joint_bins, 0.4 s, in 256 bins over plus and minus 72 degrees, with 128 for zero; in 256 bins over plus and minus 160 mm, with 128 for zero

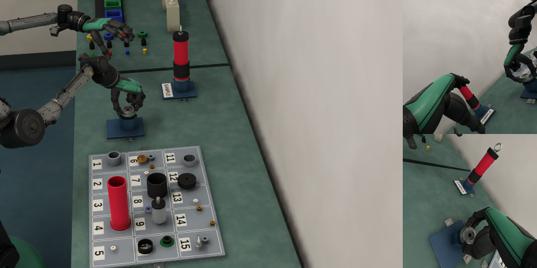R joints 29 12 -38 83 7 -65 31, 546 -53 65, -1 0 -100, 99 13 -1, 38, tips 14 19 124, 24 71 125, 6 73 125, -10 43 56, -22 42 51. L joints 35 18 -7 52 104 -62 -92, 620 166 154, 39 -60 -70, -39 59 -71, 96, tips 15 12 123, 21 -106 124, 4 -106 125, -12 -107 122, -28 -104 102. Torso joints 341. Base. Camera -124 -1665 1184, 41 71 -58, 86 -50 0

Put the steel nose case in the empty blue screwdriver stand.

127 128 128 127 127 130 128 62 128 128 128 128 128 128 128 128 128 128 128 128 128 128 128 128 128 128 128 128 128 128 255 128 128 128 128 128 128 128 128 128 128 128 128 128 128 128 128 128 128 128
